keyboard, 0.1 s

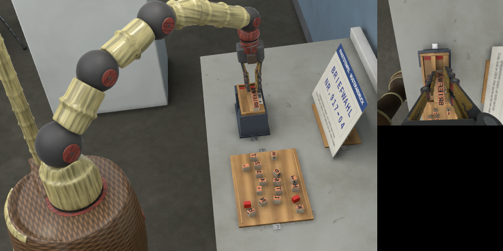R 73 1257 1674, 0 100 0, 100 0 4, 21. Camera 1385, -8 64 76, 99 13 0

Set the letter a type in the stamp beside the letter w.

> f1 s1 x7
